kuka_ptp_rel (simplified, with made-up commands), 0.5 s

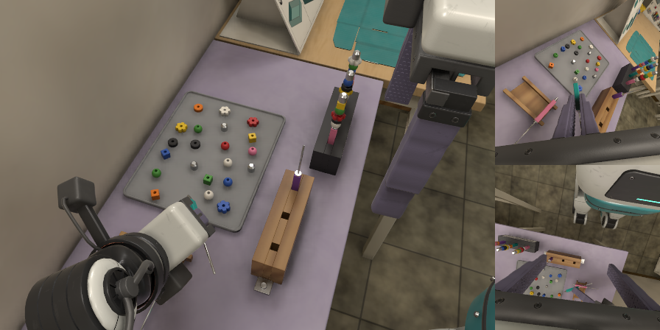R joints 122 38 -75 116 -50 107 -91, 287 -133 313, 0 0 -100, 0 100 0, 128. L joints 86 21 -92 85 -67 47 15, 490 -108 104, -2 -71 -71, -61 -55 57, 10. Torso joints 305. Base. Camera 355 151 605, 14 -59 -79, -96 -27 3

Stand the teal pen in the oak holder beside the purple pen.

R: PTP_REL {A1 0.06, A2 -0.04, A3 0.05, A4 -0.12, A5 0.07, A6 0.09, A7 -0.01}
L: PTP_REL {A1 11.33, A2 -2.28, A3 -11.91, A4 9.15, A5 5.80, A6 -10.92, A7 65.03}
L: GRIP(0.0)
